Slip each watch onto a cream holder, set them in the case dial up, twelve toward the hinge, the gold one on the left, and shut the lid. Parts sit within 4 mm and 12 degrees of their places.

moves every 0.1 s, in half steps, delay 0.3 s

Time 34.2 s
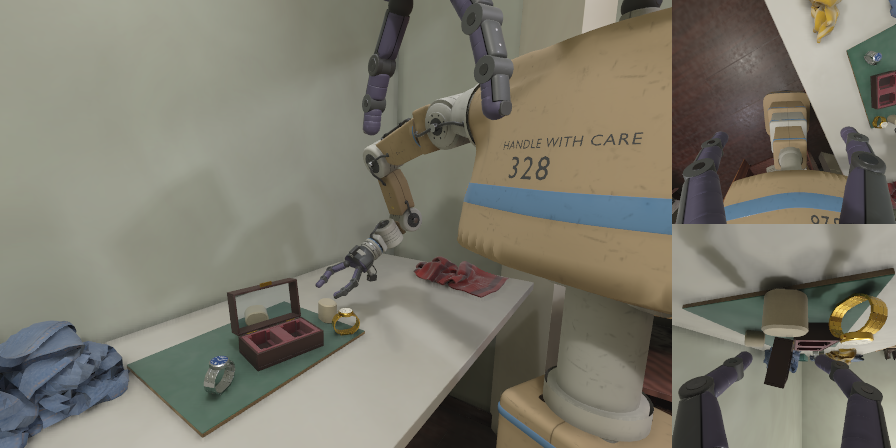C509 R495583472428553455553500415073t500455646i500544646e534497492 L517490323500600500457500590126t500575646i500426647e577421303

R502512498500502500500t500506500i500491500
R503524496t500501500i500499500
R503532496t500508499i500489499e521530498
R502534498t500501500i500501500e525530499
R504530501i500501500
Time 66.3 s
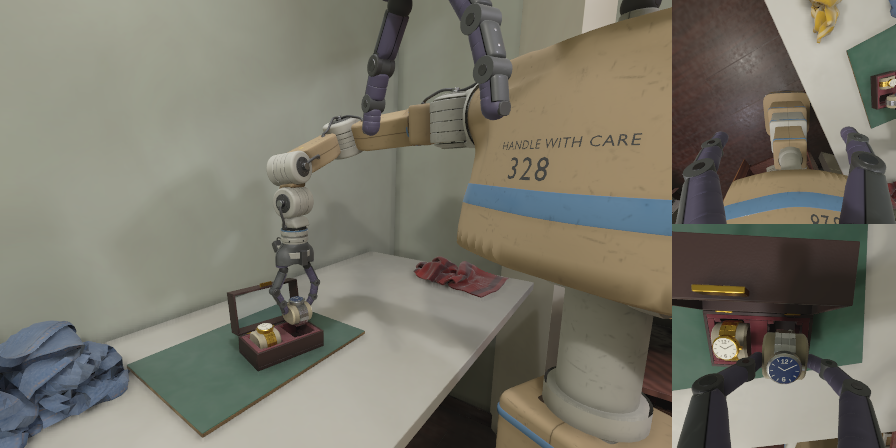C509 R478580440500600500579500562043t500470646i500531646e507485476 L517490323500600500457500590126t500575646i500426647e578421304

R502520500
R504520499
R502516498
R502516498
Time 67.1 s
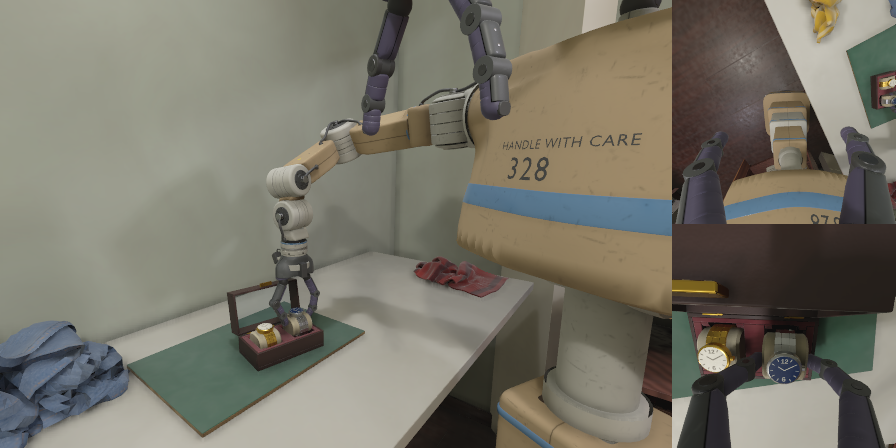C509 R477588440501600499579500562043t500470646i500531646e505488474 L517490323500600500457500590126t500575646i500426647e578421304

hold
hold
R504498499t500517495i500475492
Rt500506499i500491499
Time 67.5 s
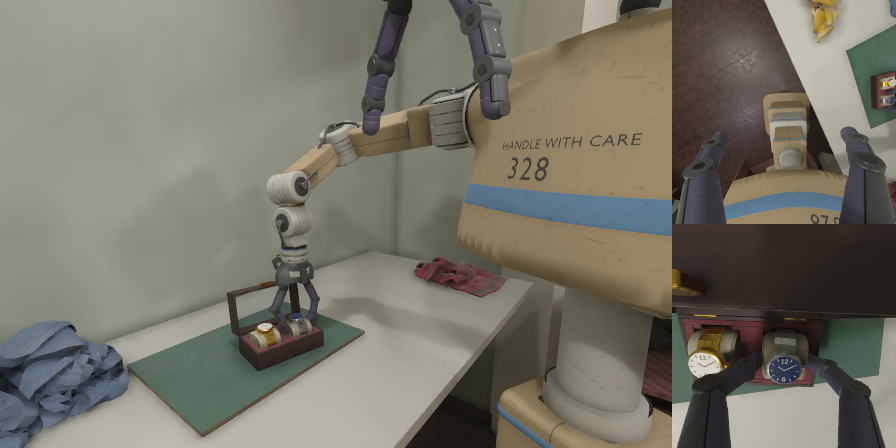C509 R477591440501600499579500562044t500470646i500531646e505489474 L517490323500600500457500590126t500575646i500426647e578421304

Rt500499500i500501500
R502494500t500497500i500503500
R502480500t500496500i500505500
R502462500t500495500i500506500
R498442502i500503500
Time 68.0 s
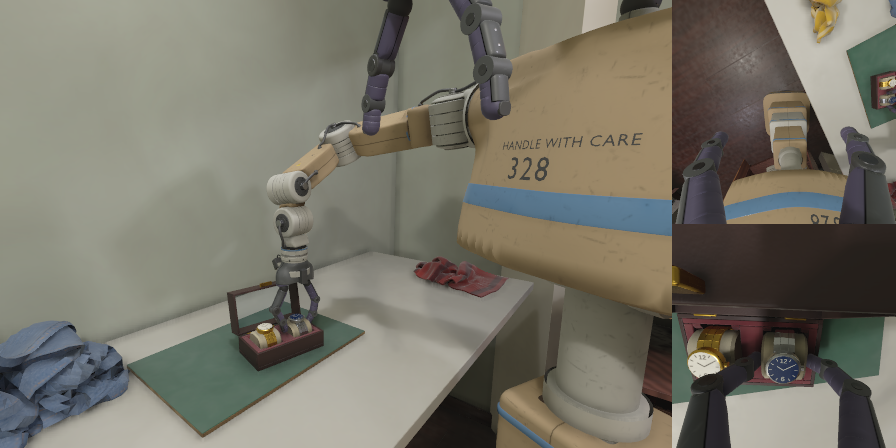C509 R477590440501600499579500562049t500467646i500533646e505489474 L517490323500600500457500590126t500575646i500426647e578421304

R489424506t500498500
R475410511500508500500
R468408518502520498500
R468428518503550496500e486468487 Le495502505
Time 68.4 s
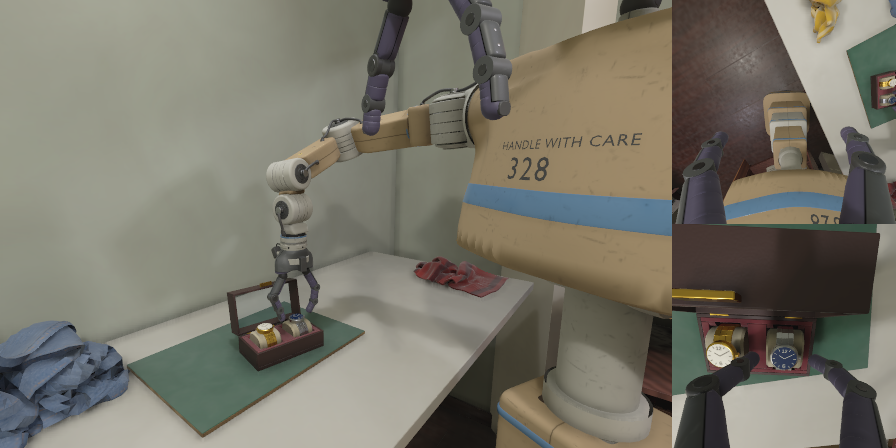C509 R475577441500600499579501561057t500463646i500537646e507485477 L517490323500600500457500590126t500575646i500426647e578421304

R473452513503578495500e480464479 Le493502505
R475470511504590493500e478470477
R475478513502592492500e482474480
R474486515501592494500e482486478
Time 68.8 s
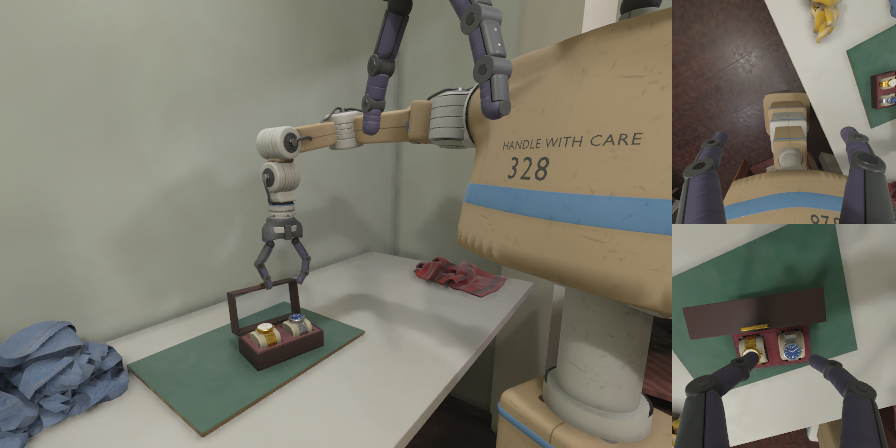C509 R469565444502600500595498532057t500463646i500537646e506479476 L517490323500600500457500590126t500575646i500426647e577421304

R472492515501592494500e483496482
R474500515499590494500e485502485
R474504515499582496500
R477506514498568498500
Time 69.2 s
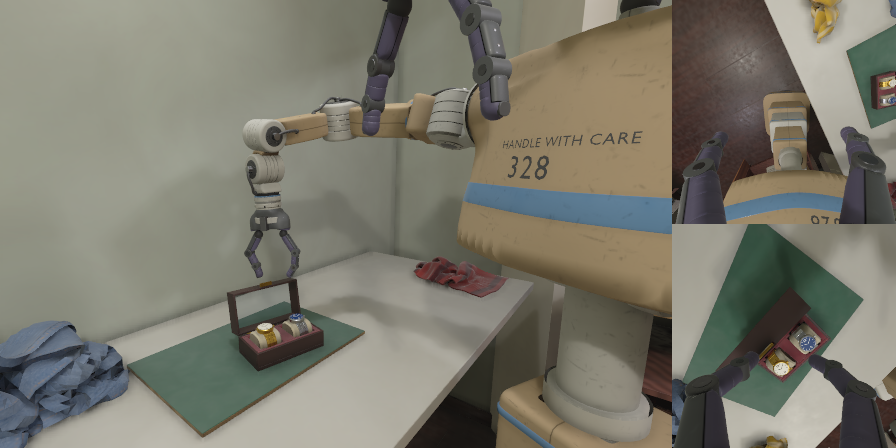C509 R463562447507600497593493464057t500463646i500537646e503475472 L517490323500600500457500590126t500575646i500426647e577420303

R481506510498548500500
R491502506500526500500
hold
hold
